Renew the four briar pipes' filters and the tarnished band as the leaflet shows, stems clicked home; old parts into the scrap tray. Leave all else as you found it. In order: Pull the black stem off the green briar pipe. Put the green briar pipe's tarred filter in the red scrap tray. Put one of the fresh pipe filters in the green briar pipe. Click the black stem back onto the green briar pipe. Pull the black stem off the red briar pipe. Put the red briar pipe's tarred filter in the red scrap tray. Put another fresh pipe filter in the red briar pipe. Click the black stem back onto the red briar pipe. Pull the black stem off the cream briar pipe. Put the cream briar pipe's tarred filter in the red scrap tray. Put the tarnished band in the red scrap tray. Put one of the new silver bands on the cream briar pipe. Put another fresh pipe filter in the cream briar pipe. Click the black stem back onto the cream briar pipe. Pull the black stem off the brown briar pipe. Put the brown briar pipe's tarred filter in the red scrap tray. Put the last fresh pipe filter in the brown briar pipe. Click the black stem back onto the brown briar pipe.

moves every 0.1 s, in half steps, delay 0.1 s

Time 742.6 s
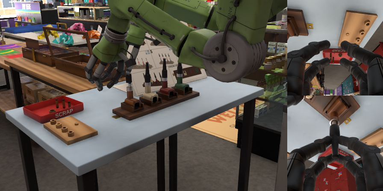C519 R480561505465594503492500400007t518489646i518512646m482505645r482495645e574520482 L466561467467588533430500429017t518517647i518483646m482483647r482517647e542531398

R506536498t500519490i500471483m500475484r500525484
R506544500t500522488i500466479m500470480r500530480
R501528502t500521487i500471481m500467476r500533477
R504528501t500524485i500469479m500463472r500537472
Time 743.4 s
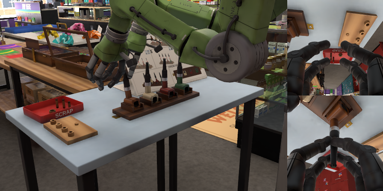C519 R481566504465594503492500400000t518487647i518499641m482507648r482493648e575522482 L466561466466588533430500429017t518517647i518483646m482483647r482517647e542531398

R498492501i500506506
R500486500i500504505
R502488499t500515493i500489494m500478488r500522488
R504492499t500527485i500470478m500462473r500538473
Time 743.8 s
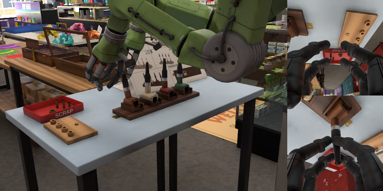C519 R480565505466594502492500400000t518490646i518503646m482506647r482494647e574521482 L466562467467588533430500429017t518517647i518483646m482483647r482517647e542531398

Rt500533478i500460464m500453459r500547459
Ri500461466
Rr500545460
Rt500526482i500465471m500458465r500542465
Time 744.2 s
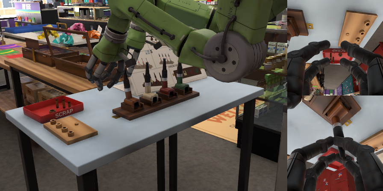C519 R481564505466594503492500400000t518493644i518502644m482505646r482496646e574521482 L466561467467588533430500429017t518517647i518483646m482483647r482517647e542531398

Rt500520487i500472479m500465474r500535474
Rt500516490i500477484m500470479r500530479
R506498498t500509494i500487490m500480486r500519486
R510498499t500494499i500507499m500502496r500497496
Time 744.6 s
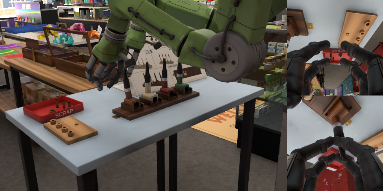C519 R481564505466594502492500400000t518492644i518502644m482505646r482495646e575521482 L466561467467588533430500429017t518517647i518483646m482483647r482517647e542531398

R510500499t500484502i500521503m500518500r500481500
R510500499t500483503i500522505m500520502r500480502
R510500499t500488503i500517504m500517503r500484503
R508498499t500497501i500507501m500507501r500493501
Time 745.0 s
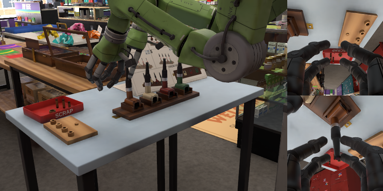C519 R482564505465594503492500400030t518476646i518522647m482522646r482478646e576522481 L466561467467588533430500429017t518517647i518483646m482483647r482517647e542531398

R506498500i500501500r500499500
R506498498t500502500m500499500
Ri500499500r500501500
hold
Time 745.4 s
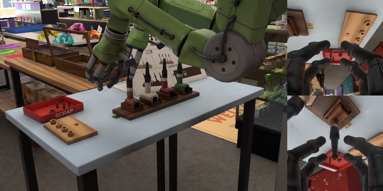C519 R483564504466594503492500400030t518477646i518523647m482523647r482477646e577522481 L466561467467588533430500429017t518517647i518483646m482483647r482517647e542531398

Rt500501500i500499500m500499500r500501500
Rm500499500r500501500
Ri500499500r500501500
Rt500501500i500499500m500499500r500502500
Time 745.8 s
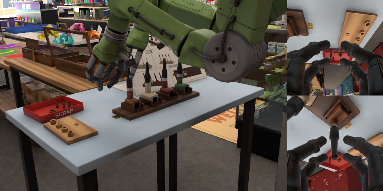C519 R483564504466594503492500400028t518478646i518522647m482522647r482478646e577522481 L466561467467588533430500429017t518517647i518483646m482483647r482517647e542531398

Rm500499500
hold
hold
hold
R492504501t500502500i500496499m500497500r500503500
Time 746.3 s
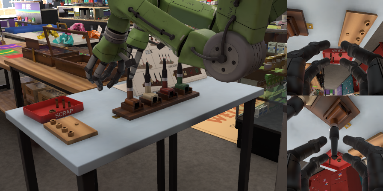C519 R483564504466594503492500400027t518479646i518522647m482521647r482479646e577522481 L466561467467588533430500429017t518517647i518483646m482483647r482517647e542531398

R484506501502500499500t500509497i500485495m500486496r500514496
R485504500t500502500i500495499m500496499r500503499
Rt500510497i500486495m500486495r500514495
R502500499t500497502i500506502m500506502r500494502
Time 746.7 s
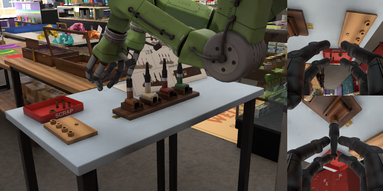C519 R480565505466594503492500400012t518484645i518513645m482513644r482487644e574522482 L466562467467588533430500429017t518517647i518483646m482483647r482517647e542531398

hold
Rt500495502i500509503
Ri500505501
Rt500499500i500502501
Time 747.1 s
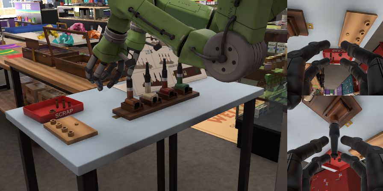C519 R480565505466594503492501400022t518481647i518519647m482518646r482482646e574522482 L466561467467588533430500429017t518517647i518483646m482483647r482517647e542531398

R503500501 L502498499
Ri500499500
hold
R502498499
hold
Rt500505500i500495500m500495500r500504500
R504496499
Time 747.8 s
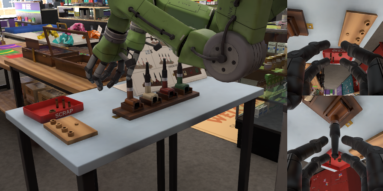C519 R480565505466594503492500400022t518481647i518519647m482519646r482482646e574522482 L466561467467588533430500429017t518517647i518483646m482483647r482517647e542531398

Rt500505500i500495500r500504500
R502500499t500505500i500494500m500495500r500504500
Rt500505500i500495500m500495500r500504500
Rt500501500i500499500m500495500r500504500
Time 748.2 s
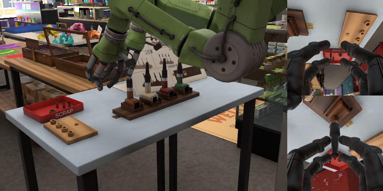C519 R480565505466594503492501400011t518487647i518514647m482513647r482486646e574522482 L466561467467588533430500429017t518517647i518483646m482483647r482517647e542531398

Rt500500499m500495500r500504500
Rm500495500r500504500
Rm500495500r500505500
Rm500496500r500505500
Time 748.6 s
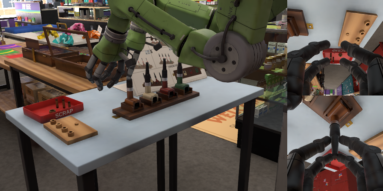C519 R481565505466594503492500400012t518486647i518514647m482507647r482491646e574522482 L466561467467588533430500429017t518517647i518483646m482483647r482517647e542531398

Ri500498499m500499500r500502500
Rt500513494i500479490m500481489r500518490
R504498499t500526486i500463477m500465475r500534476
R502494499t500534478i500453464m500456461r500543463
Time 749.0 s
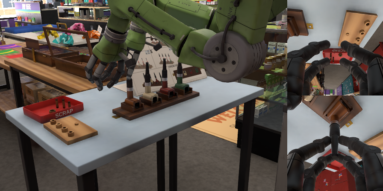C519 R481565505466594503492500400008t518488646i518512646m482504646r482494645e575522482 L466561467467588533430500429017t518517647i518483646m482483647r482517647e542531398

R502490499i500455465m500457463
R502490499r500542465
R502492499i500454465
Rt500531480
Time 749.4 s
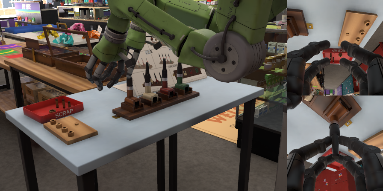C519 R481564505466594503492500400007t518489645i518512646m482504645r482495645e574521482 L466561467467588533430500429017t518517647i518483646m482483647r482517647e542531398

hold
hold
R503504501t500517492i500473486m500475485r500524486
R503510501t500501500i500499500m500499500r500501500
Rt500499500i500501500m500501500r500499500
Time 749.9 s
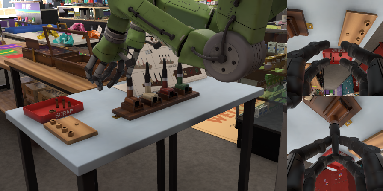C519 R480565505466594503492500400008t518488646i518512646m482504646r482494645e574522482 L466561467467588533430500429017t518517647i518483646m482483647r482517647e542531398

Rt500499500i500502500m500501500r500499500
Rt500499499i500502499m500501499r500499499
R503496497t500498499i500502499m500502499r500498499
R503472497t500490500i500508500m500513500r500488500
R508446498t500484501i500513500m500519501r500482501
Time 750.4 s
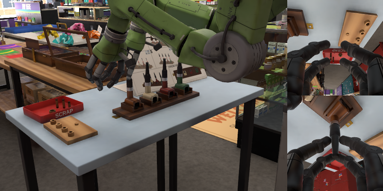C519 R481565505466594503492500400014t518485645i518515646m482507645r482491645e574521482 L466561467467588533430500429017t518517647i518483646m482483647r482517647e542531398

R531430498499500503500m500519501r500483501
R560432497499500504500t500493501i500507500r500489501
R591454494500500506500t500499500
R611478492501500508500t500501500
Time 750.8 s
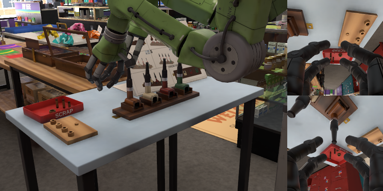C519 R488551504463593503492500400040t518471647i518527646m482527646r482474646e583521480 L466561467467588533430500429017t518517647i518483646m482483647r482517647e542531398

R619494491501500508500r500499500
R611496492501498508500r500499500
R586498493500498506500
R560500496
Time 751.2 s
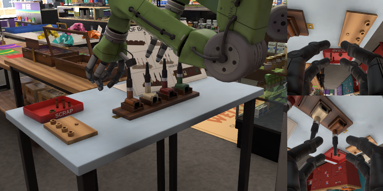C519 R511549503457590503492500400040t518472646i518527646m482528646r482473647e604524473 L466561467467588533430500429017t518517647i518483646m482483647r482517647e542531398

R530502497500500500500
hold
hold
hold
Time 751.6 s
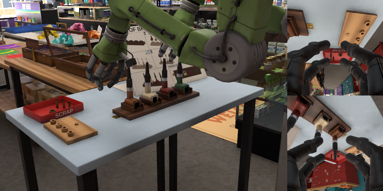C519 R516549502456590503492500400040t518472646i518527646m482528646r482472647e608524472 L466561467467588533430500429017t518517647i518483646m482483647r482517647e542531398

hold
hold
hold
hold
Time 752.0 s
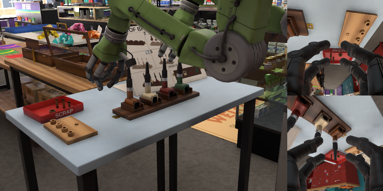C519 R516549502456590503492500400040t518472646i518527646m482528646r482472647e608524472 L466561467467588533430500429017t518517647i518483646m482483647r482517647e542531398

hold
hold
hold
hold
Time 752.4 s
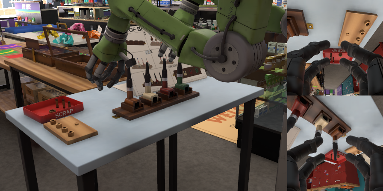C519 R516549502456590503492500400040t518472646i518527646m482528646r482472647e608524472 L466561467467588533430500429017t518517647i518483646m482483647r482517647e542531398

done
